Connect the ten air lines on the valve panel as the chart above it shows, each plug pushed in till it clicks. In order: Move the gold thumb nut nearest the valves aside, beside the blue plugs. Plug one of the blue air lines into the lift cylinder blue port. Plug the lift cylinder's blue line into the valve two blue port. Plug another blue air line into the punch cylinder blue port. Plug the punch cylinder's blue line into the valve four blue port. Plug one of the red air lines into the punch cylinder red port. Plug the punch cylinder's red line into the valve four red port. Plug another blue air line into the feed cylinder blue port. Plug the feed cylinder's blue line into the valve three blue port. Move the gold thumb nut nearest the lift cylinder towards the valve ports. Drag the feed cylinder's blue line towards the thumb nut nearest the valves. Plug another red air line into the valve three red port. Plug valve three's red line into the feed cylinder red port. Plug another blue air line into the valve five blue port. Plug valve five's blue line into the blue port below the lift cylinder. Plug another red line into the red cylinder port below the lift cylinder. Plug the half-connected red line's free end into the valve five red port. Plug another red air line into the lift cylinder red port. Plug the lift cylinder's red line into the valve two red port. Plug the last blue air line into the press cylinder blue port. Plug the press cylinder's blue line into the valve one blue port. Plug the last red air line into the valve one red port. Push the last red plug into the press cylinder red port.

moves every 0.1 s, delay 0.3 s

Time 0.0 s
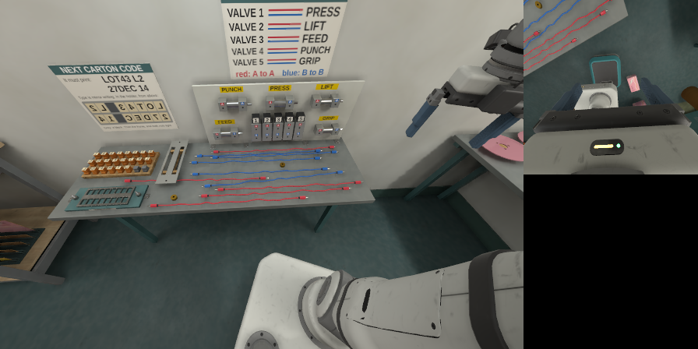C551 R596562320501600500596499472110e544515244 E517551

hold
B501500503
B503500513
B505500527
B507500544
R499500500 B510501560
B513501575
R499500502 B515501588
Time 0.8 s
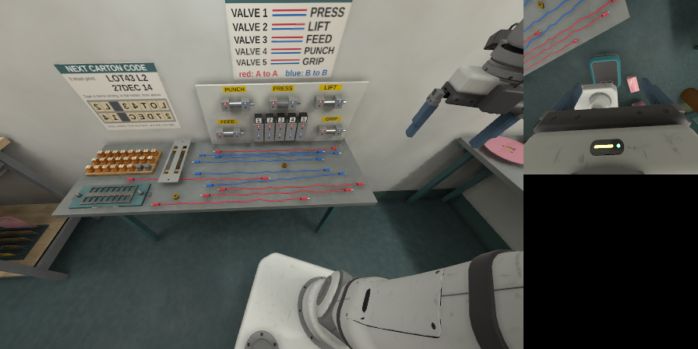C551 R596562320501600500596499472110e544515244 E517551

B516501598
R500500499 B518502607
B518503611
R498500502 B516501612
B515503610
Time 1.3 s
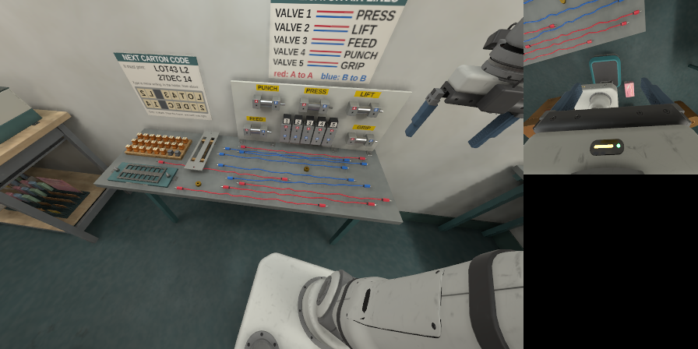C551 R596562320501600501596499472110e544515245 E517551

B517507600
B514504582
B508501568
R505498490 B508505556
R498501503 B505507540
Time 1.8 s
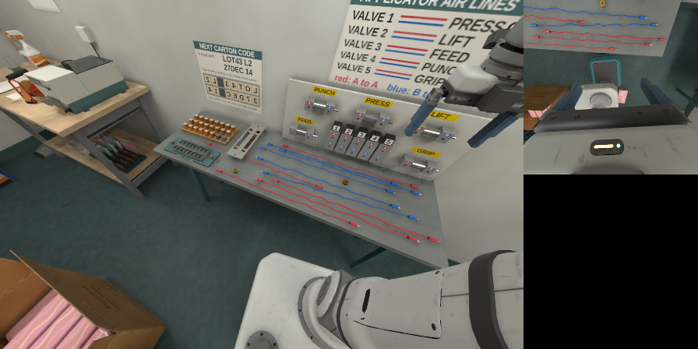C551 R596562320501600500596499472110e545515241 E517551

B501505527
hold
R501499497
hold
hold
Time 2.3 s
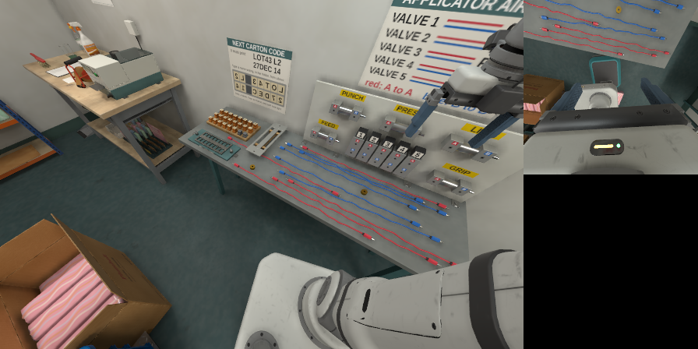C551 R596562320501600501596499472110e543515245 E517551

hold
hold
hold
hold
hold
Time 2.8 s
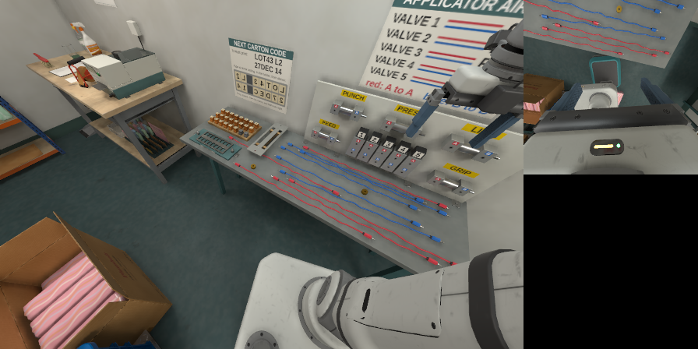C551 R596562320501600500596499472110e544515244 E517551

hold
R500501500 B500500500
R500506500e500506500
R500512499e500513500
R500518501e500519500
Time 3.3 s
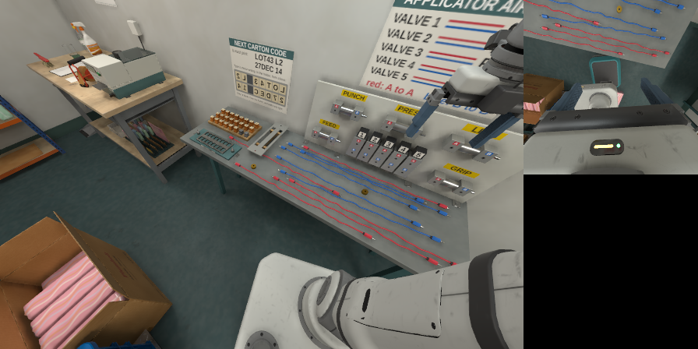C551 R596562320501600500596499472110e544515244 E517551

R500524501e500521500
R500527499e500522499
R500524500e500522500
R500522500e500522500
R500521500e500522500
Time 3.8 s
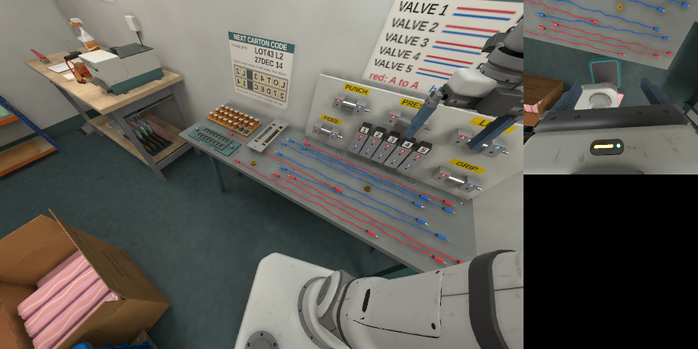C551 R596563320501600500596499472110e544515244 E517551

R500521500e500522500
R500522500e500522500
R500521500e500522500
R500520500e500522500
R500522500e500522500
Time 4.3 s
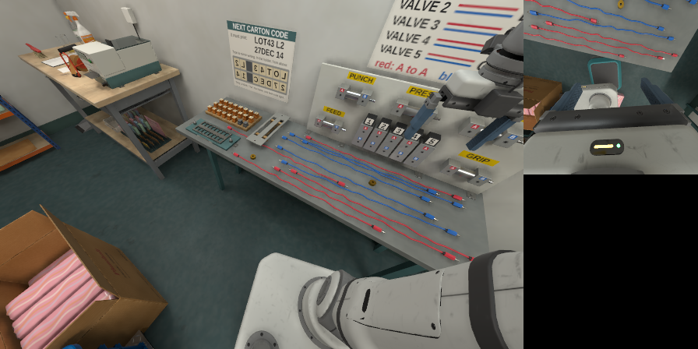C551 R596563320501600500596499472110e544515244 E517551

R500522500e500522500
R500519500e500522500
R500513500e500520500
R500507500e500512500
hold
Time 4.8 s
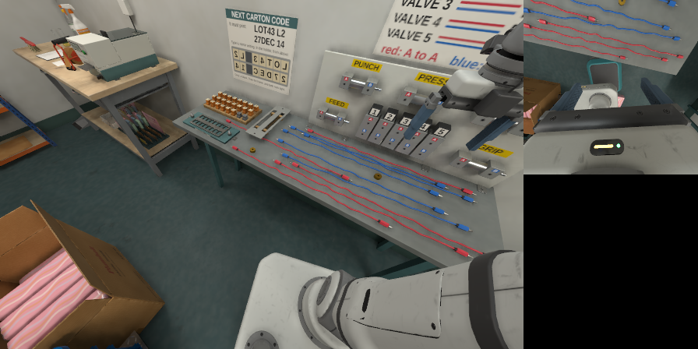C551 R596563320501600500596499472110e544514244 E517551

hold
hold
hold
hold
E489497
E463489
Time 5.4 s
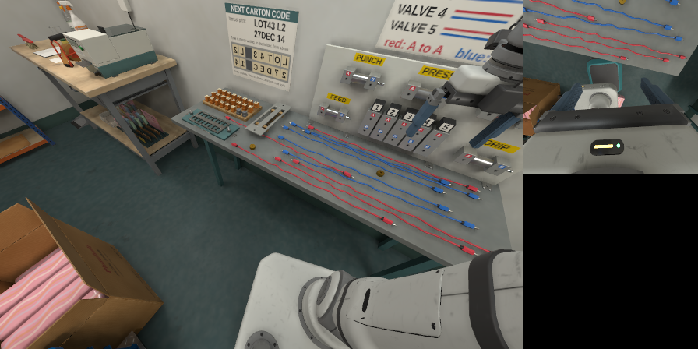C551 R596562320501600500596499472110e544515244 E517551

E429478
E397468
E377463
E374462
E387466
E416474
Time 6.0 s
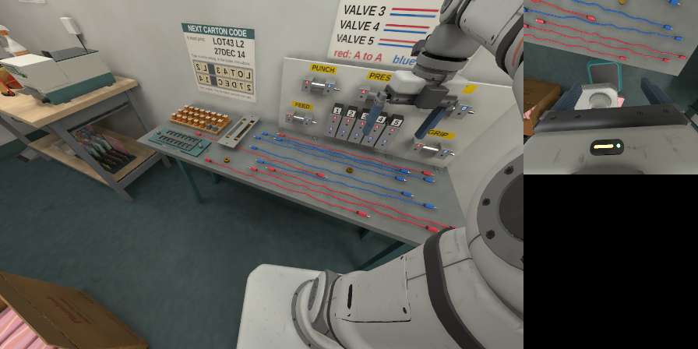C547 R572563339501600501600499495110e539516253 E504547

hold
hold
hold
hold
hold
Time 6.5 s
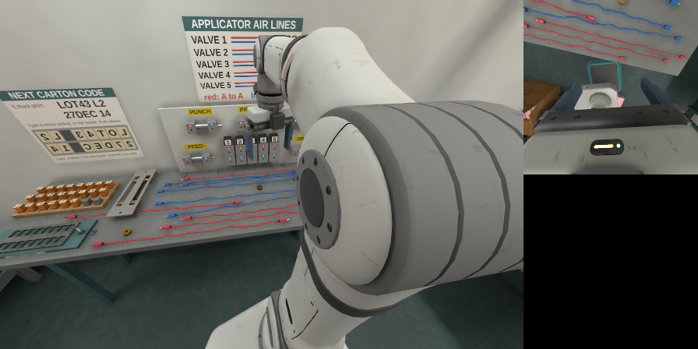C537 R502568357500600501588499548110e519521267 E472537

hold
hold
R498510511502507501460
R496521522505515502460
R495526529506518502460
R495524529506518501460
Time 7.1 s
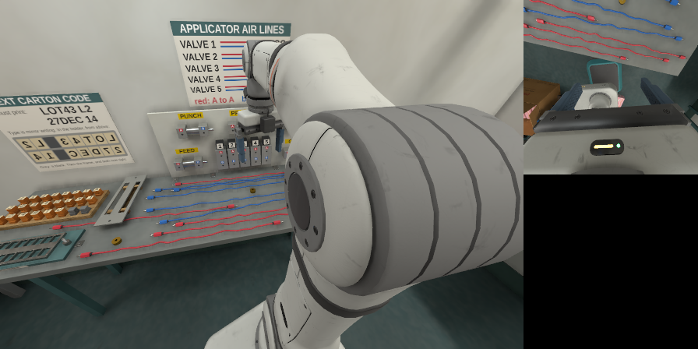C537 R500568358500600501587499549110e518521267 E471537

R495522530507518501460
R495522531507518501460
R496522529507518500464
R496523528507518500500
R495524526507518499500
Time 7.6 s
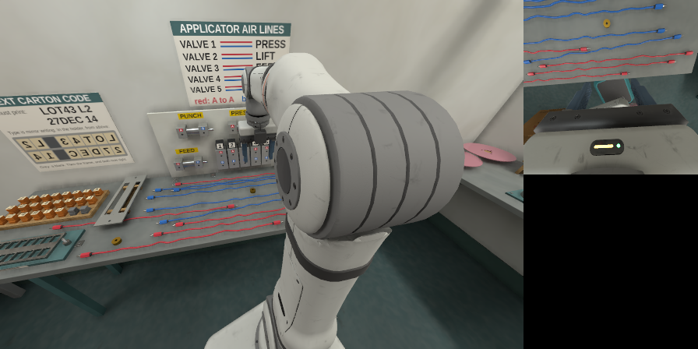C537 R497582375500599514599498514064e516521276 E471537

R496525525507518498500
R496526524507517498500
R496527523506517498500
R496526522506518498500
R496527521507518497500
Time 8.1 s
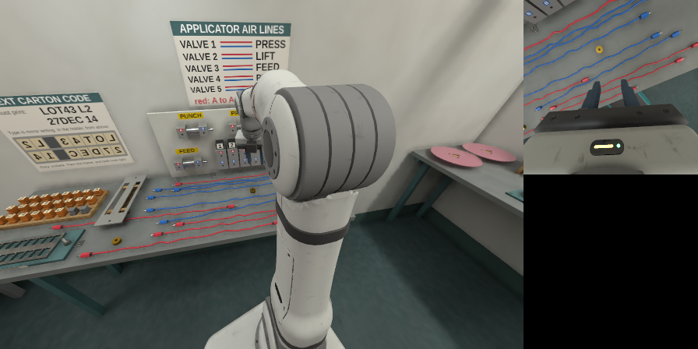C537 R494593387507597523599497484037e514521284 E471537

R496527520507517497500
R496528520506517497500
R496529520506518497500
R496530519506518497500
R497531518506517497500
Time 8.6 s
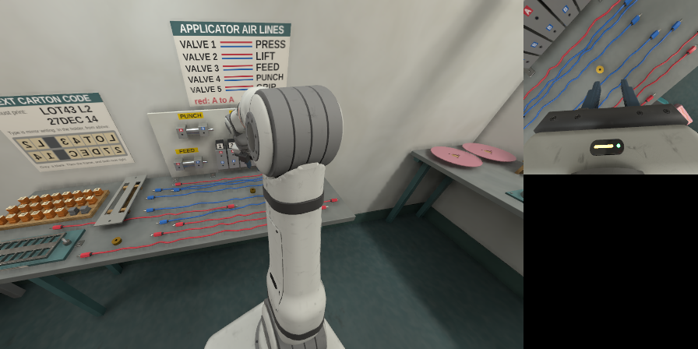C537 R492610400521593530587496450037e508525300 E471537

R497532518506517497500
R497534515506515497500
R498535511505512497500
R499535505503508498500
R500534501501505499500
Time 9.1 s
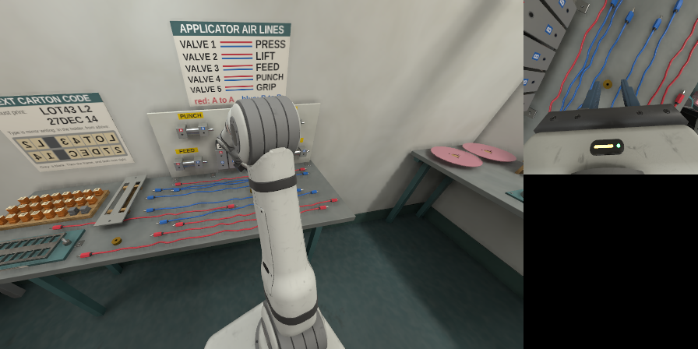C537 R490627410536588531567499426037e500532316 E471537

R500521499
R500507499
R500500499
hold
R500502500
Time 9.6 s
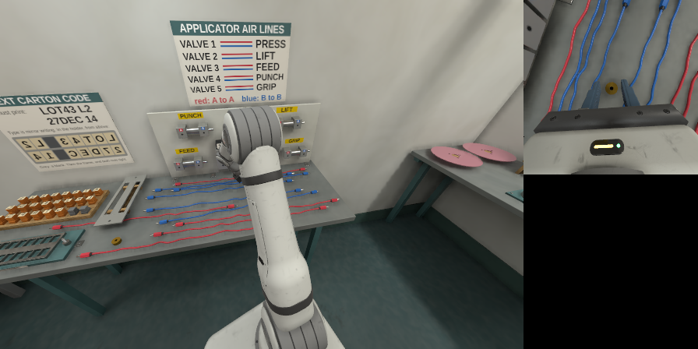C537 R489640411540587530560500420037e496537323 E471537

R500512499500499500500
R499523499501497500500
R499523499
R499515499
R500507500
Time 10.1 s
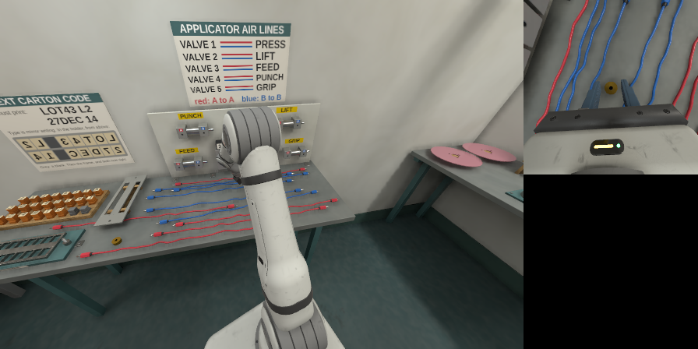C537 R489643411540587530561500421037e496537324 E471537

hold
R500500500
R500500500500500500463
R500500500
hold
hold
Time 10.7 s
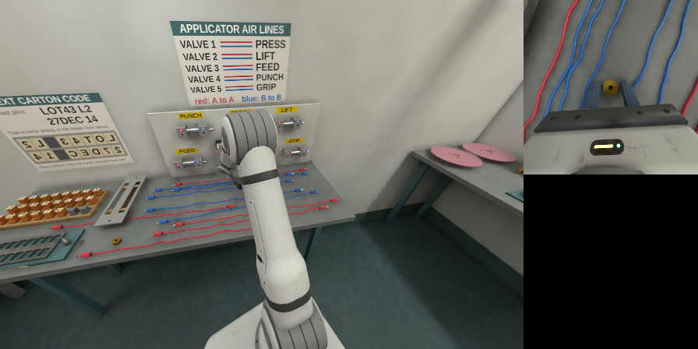C537 R489649411539586532562500422037e494540327 E471537

hold
hold
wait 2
R508483501
R518469503
R533471506
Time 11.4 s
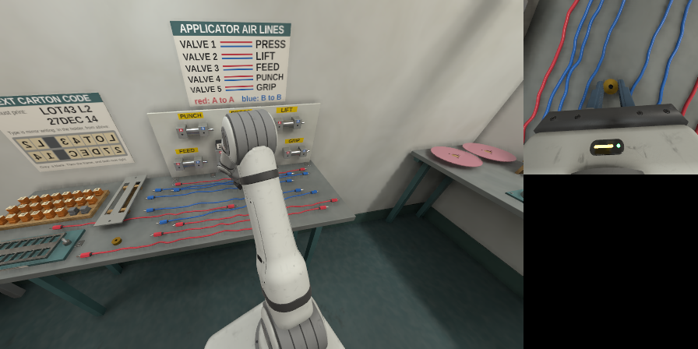C537 R489649411539586532562500422026e494540327 E471537

R544485509
R551494510
R553498509500500500500
R554499510
R554500510
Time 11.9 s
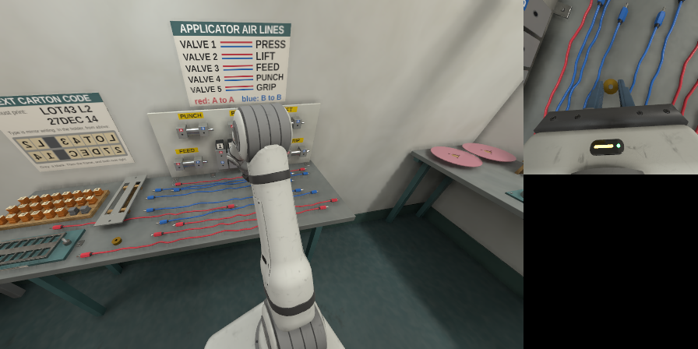C537 R502639413539587532562500422026e502535323 E471537

R554500510
R554500510
R554500510
R554500510500500500500
R554499510
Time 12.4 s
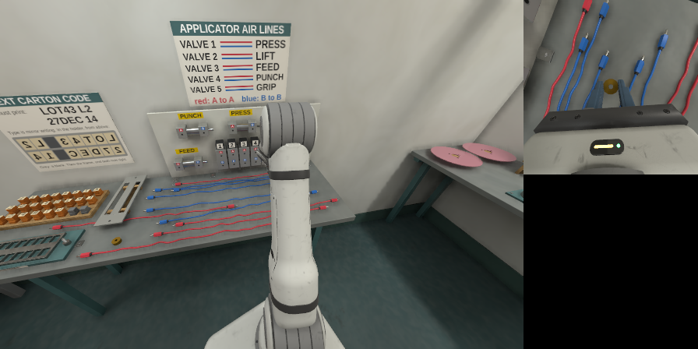C537 R530639419539587531563500422026e514535325 E471537

R554500510
R553501510
R551503510
R542512508
R531521505
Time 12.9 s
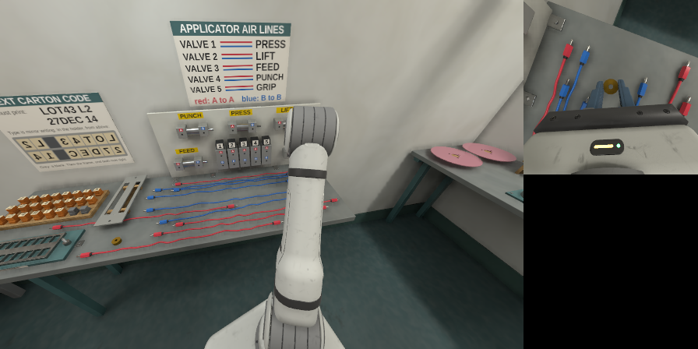C537 R559639425539587531563500422026e526539329 E471537

R518523503
R509519501
R502511500
hold
hold
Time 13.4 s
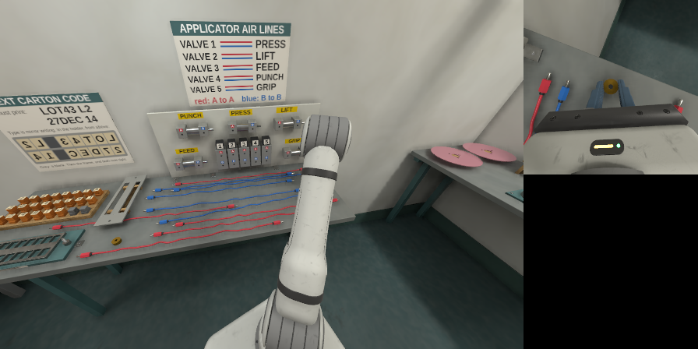C537 R580648429539587531563500422026e536546337 E471537

R500501500500500500511
hold
hold
hold
R499492500
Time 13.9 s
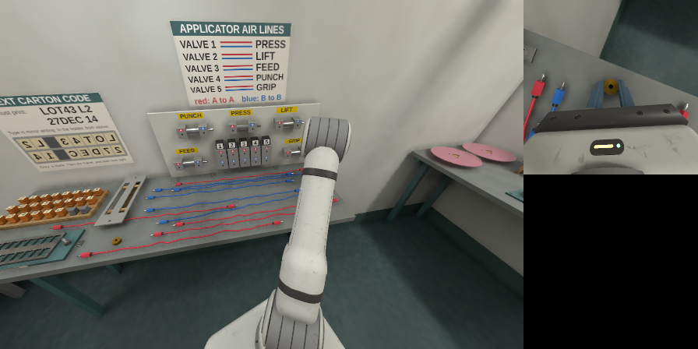C537 R580649429539586532563500422034e536546337 E471537

R499478500
R496471504500503500489
R490474510500508500500
R484484518500512500500
R480493521500515500500
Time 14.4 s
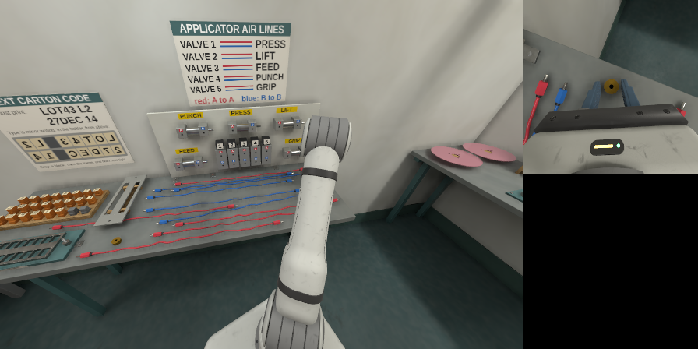C537 R580644429540586531562500422037e535544335 E471537

R478500522499516500500
R478502523499516500500
R478502523500516500500
R478502522501516500500
R482502517500513500500
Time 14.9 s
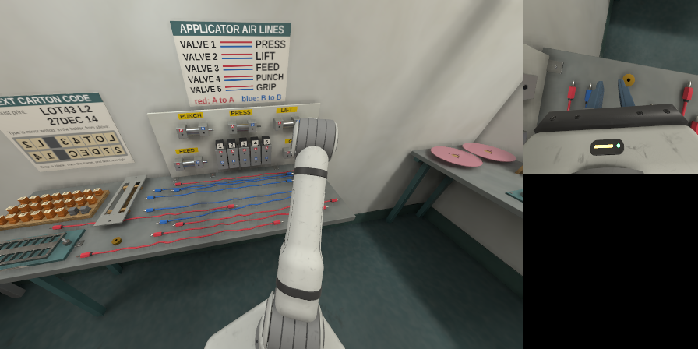C537 R571638437545587522544500410026e530549341 E471537

R491501508
hold
hold
hold
R500511501
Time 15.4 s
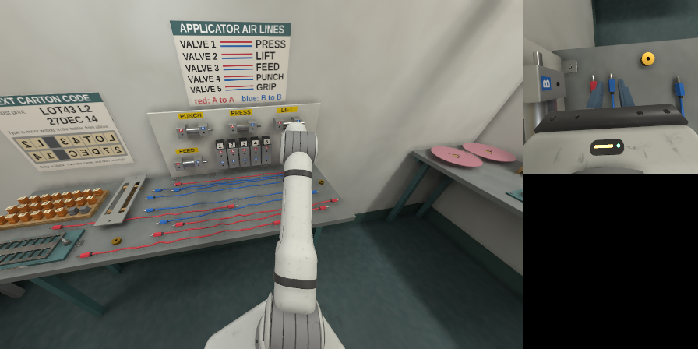C537 R562639446549587510521500402026e525560352 E471537

R501521500500500499500
R500522500
R500514500
R500510500
R500510500
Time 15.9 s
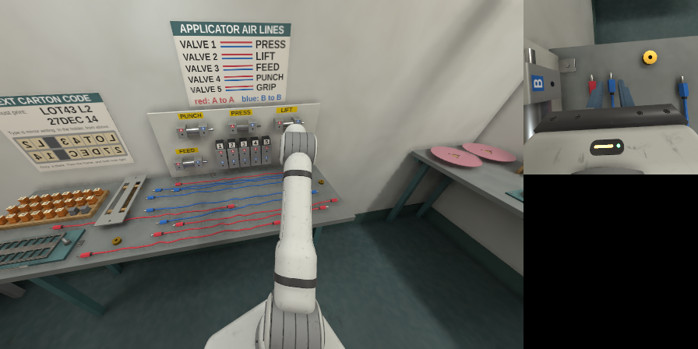C537 R562645447549586510521500402026e525563354 E471537

R500506500
hold
hold
R500499500500500500474
hold
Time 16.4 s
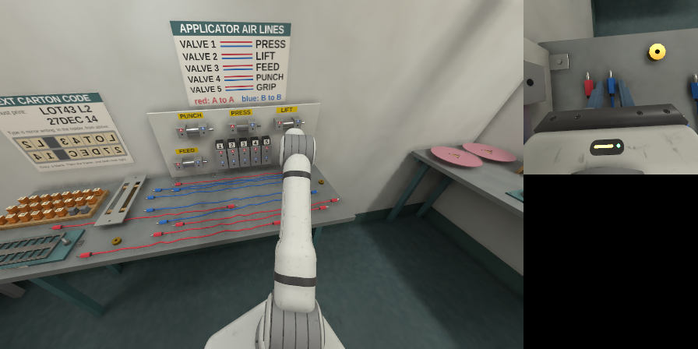C537 R562649447549586511521500402026e525564355 E471537

hold
hold
hold
hold
hold
hold
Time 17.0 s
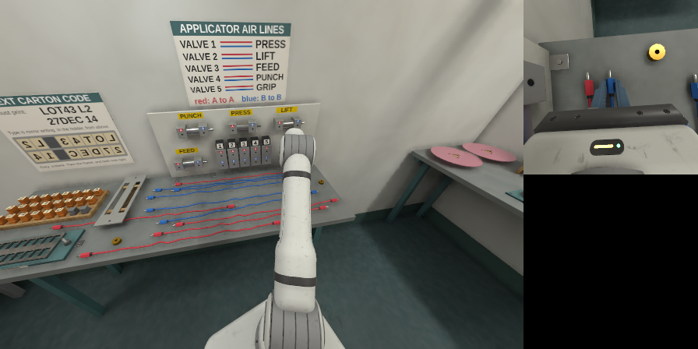C537 R562649447549586511522500402016e525564355 E471537

R501482494500499500500
R502464488500497500500
R502455486501493501500
R501457488500489501500
R498461491499485500500
R496464493500482500500
R495469495500481500500
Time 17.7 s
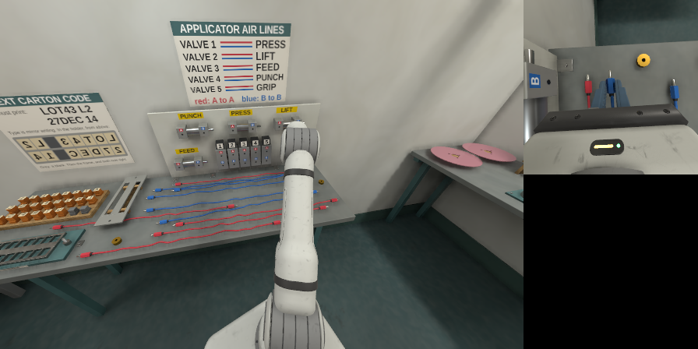C537 R562637443548586514527501404015e525555348 E471537

R495471496500481500500
R494473497500481501500
R494473497500480501500
R494473496500480501500
R493473495500481500500
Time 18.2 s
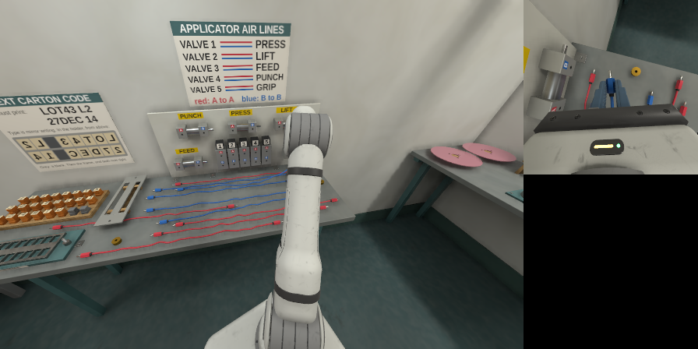C537 R560619439542586528556500417015e525542335 E471537

R492473495500481500500
R492473495499481500500
R493474495499481501500
R494475496500480501500
R494475497500480500500
